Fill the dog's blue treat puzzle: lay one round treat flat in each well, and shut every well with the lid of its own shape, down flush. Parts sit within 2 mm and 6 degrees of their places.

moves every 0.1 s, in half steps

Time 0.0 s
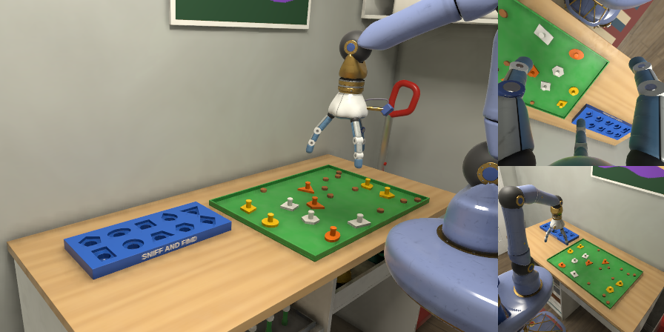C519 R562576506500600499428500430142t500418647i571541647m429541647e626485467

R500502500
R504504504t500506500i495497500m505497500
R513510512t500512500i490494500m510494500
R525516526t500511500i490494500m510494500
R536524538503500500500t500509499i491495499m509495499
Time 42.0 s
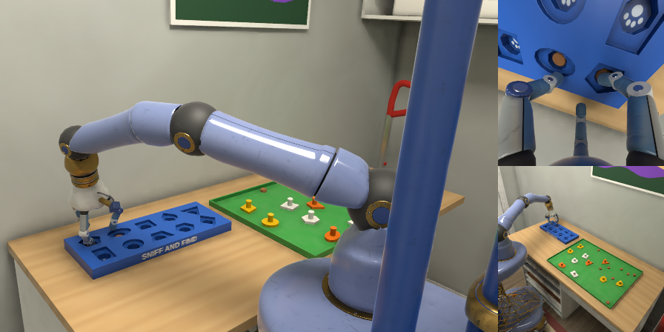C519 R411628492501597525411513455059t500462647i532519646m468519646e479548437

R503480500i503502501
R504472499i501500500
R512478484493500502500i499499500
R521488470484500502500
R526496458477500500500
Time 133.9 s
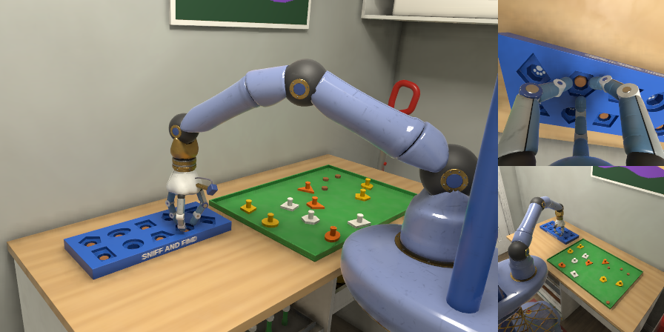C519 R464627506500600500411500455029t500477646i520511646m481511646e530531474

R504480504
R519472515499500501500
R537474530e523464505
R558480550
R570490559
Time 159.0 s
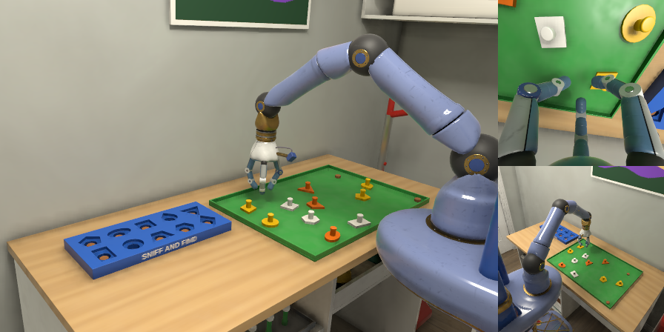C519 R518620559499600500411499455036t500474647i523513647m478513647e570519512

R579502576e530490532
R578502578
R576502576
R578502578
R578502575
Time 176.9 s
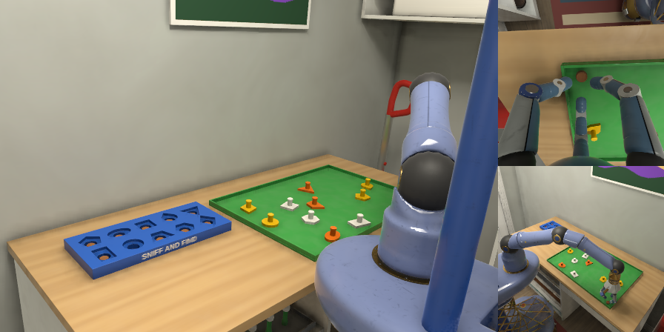C519 R646625581500600500402500482032t500476646i520512646m479512647e610539513

R499530499500510500500
R499532499500506500500
R499530499
R500522500
R500514500
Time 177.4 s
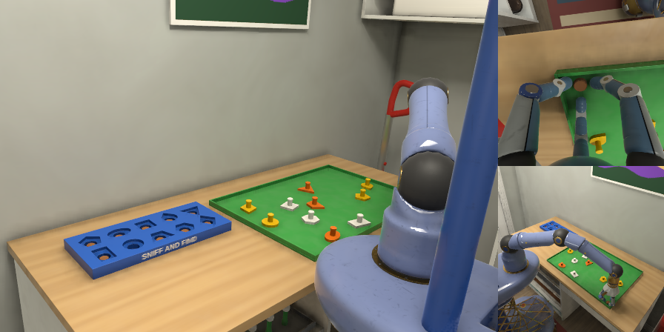C519 R645632581500600500401500487032t500476646i520512646m479512647e610542514

R500508500
hold
hold
Rt500505500i496498500m504498500
hold
Ri496497500
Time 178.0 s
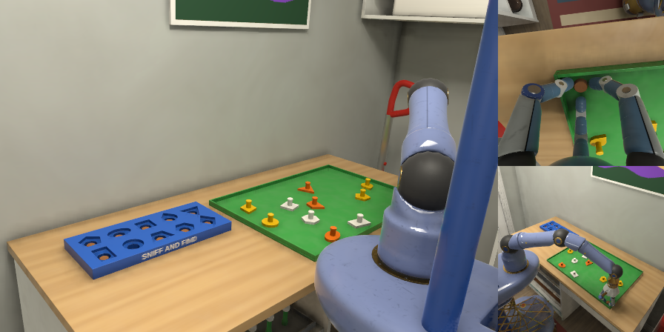C519 R645633581500600500401500487027t500480646i518511646m480511647e610542514

R501506499t500505500i496497500m505497500
Rt500502500i499499500m505497500
Rt500499500i501500500m505497500
Rt500502499i498498499m503498499
Rt500506498i493495497m506496497
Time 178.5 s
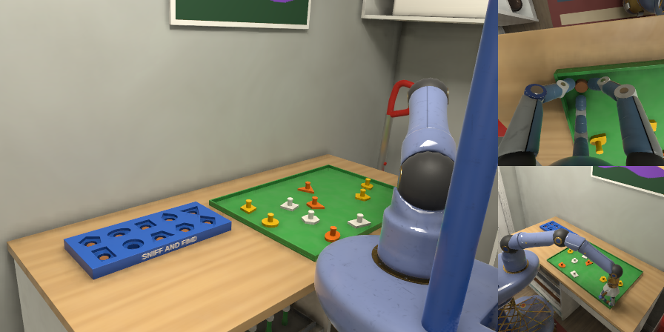C519 R645633581499600500401500487023t500482647i517510647m482510648e610542514

Rm507496496
hold
hold
Ri496494498
Rm502499500
R500498500
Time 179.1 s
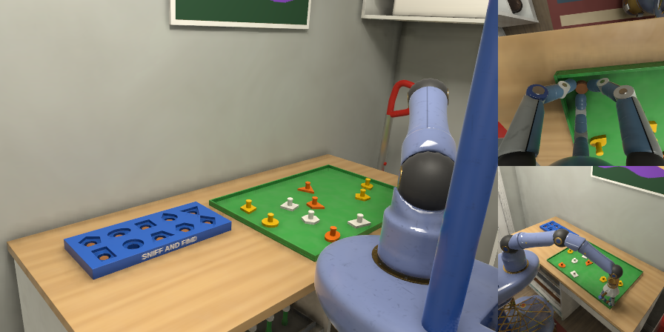C519 R645633581500600500401500487018t500483646i515511646m487507645e610542514

R500488500
R494472497
R483454492501500499500
R461452482e463436484
R437460470e449426478
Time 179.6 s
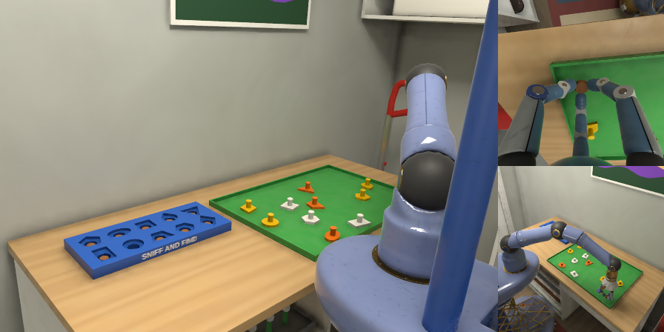C519 R640623578500600501401501487018t500483647i515510647m487507645e606533511

R414474462i496493497m501500499
R404488455
R399496452
R397500451
R399502452499500501500
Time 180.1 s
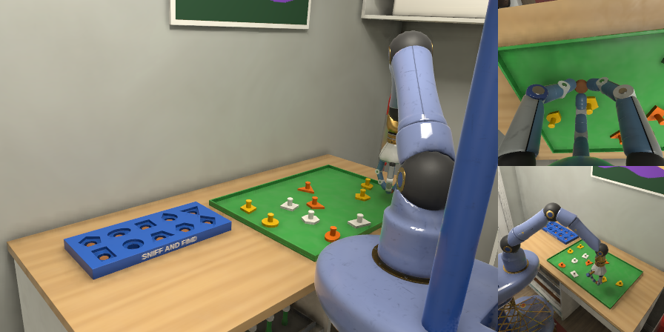C519 R614621566501600501401501487017t500483647i516509647m487507645e591516503

R399502452
R399502452
R397502454
R397502454e447474466
R399500452e447476466
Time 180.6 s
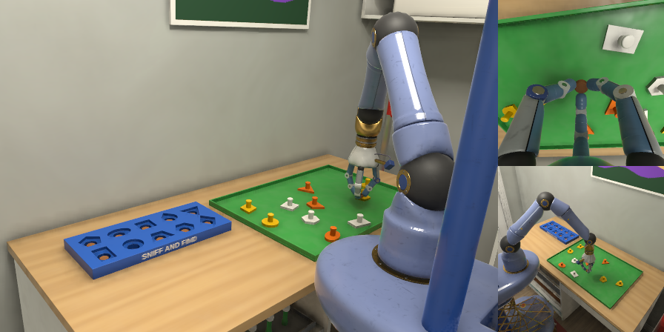C519 R587621553500600501401500488017t500483647i516509647m487507645e578506494

R399500452t500503498i497495498m499501500
R399502452
R399504452t500504498i497496498m500499500
R399502452m500499500
R399502452
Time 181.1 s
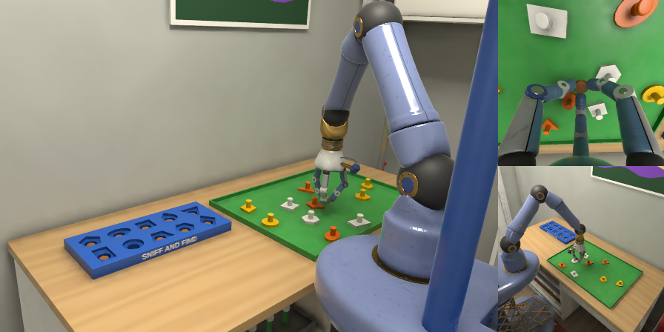C519 R560621541500600501401501488018t500483646i516509647m487507645e566502484

R399502452
R399502452
R399502452
R399502452
R397502451
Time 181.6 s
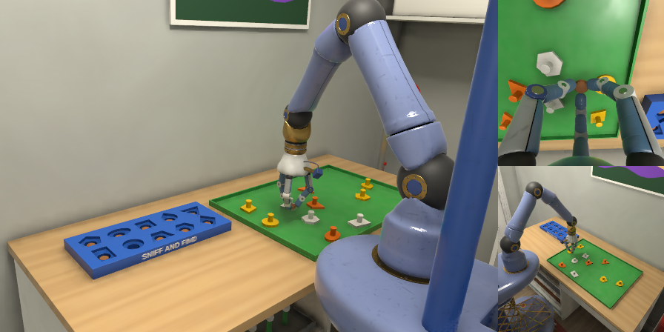C519 R533621528501600500401501488018t500483646i516509647m487507645e555501477

R397502451e454506467
R399502452
R399504452
R399504452500500503500
R399502452
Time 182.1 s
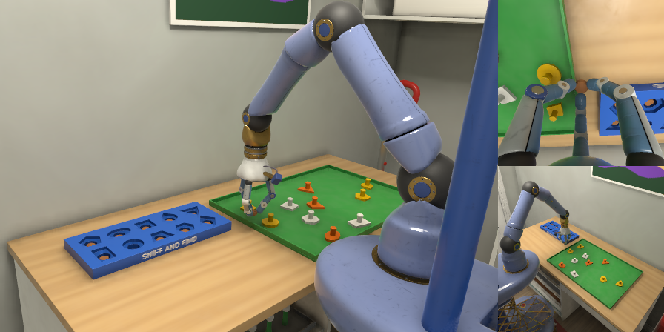C519 R506621515500600500401500488018t500483646i516509647m487507645e543503469

R397502451
R397504451
R400504451
R399502452
R399502452
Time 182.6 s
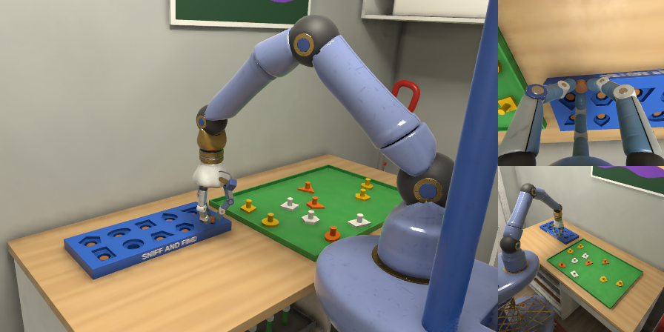C519 R478621502501600500401501488018t500483646i516510647m487507645e530510463

R399504452
R400504451e453542471
R400502451
R399504452
R406506457i496495498m501500500
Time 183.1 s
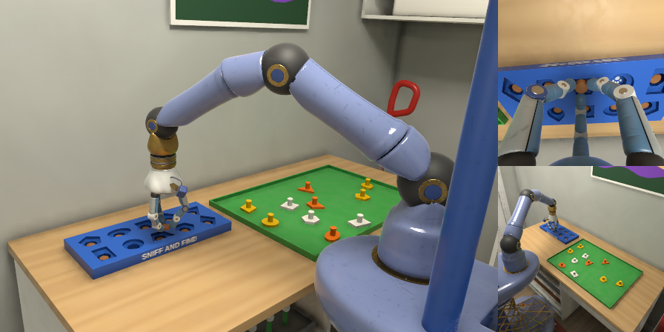C519 R452621490501600500401501487018t500483646i516509647m487507645e517523456

R414510459t500505498i495495497m502499499
R430514466
R447520477
R467522485i496494498m501500500
R484522493i497495498m500501500
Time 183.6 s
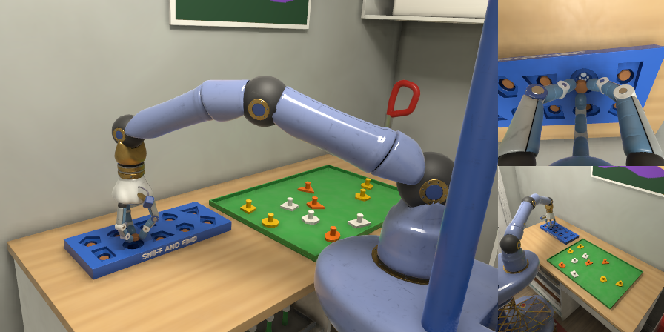C519 R437625483501600500401501487017t500483646i516509646m487507645e509538455

R496516499t500504499m499501501
hold
hold
Rm501499499
hold
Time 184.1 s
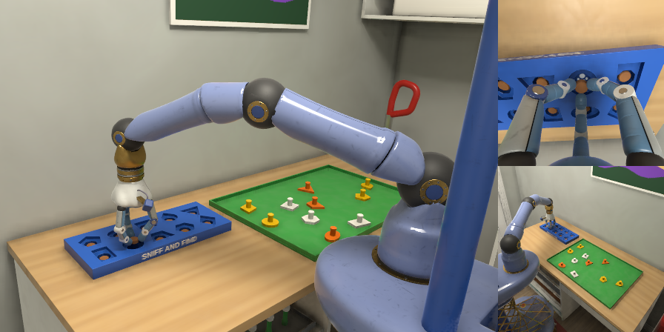C519 R437626483500600500401500487018t500483647i516509646m487508645e508539455

R500504500
R499506501
R497508500
R499508499
R500506500
